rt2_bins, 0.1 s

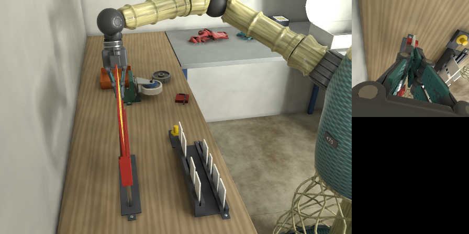R 821 -322 229, 0 26 -97, -100 5 1, 3. Camera 852 671 762, -19 -82 -55, -97 23 -1

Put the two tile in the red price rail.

0 128 137 128 128 128 128 255
